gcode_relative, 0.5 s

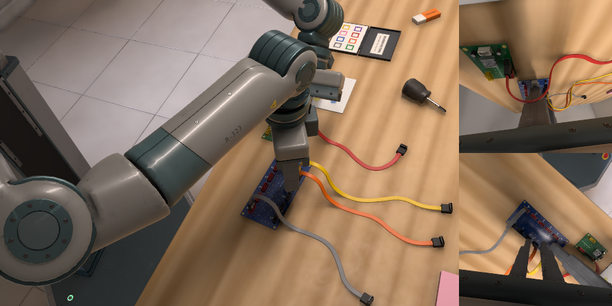R 581 -36 41, 0 0 -100, -34 94 0, 22. L 569 11 27, -7 -76 -65, 99 -11 2, 0. Camera 693 -451 683, -29 55 -79, 95 28 -15

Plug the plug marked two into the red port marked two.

T1 G91 G1 X-0.5 Y0.2 Z-10.6
T2 G91 G1 X-0.1 Y0.0 Z0.0
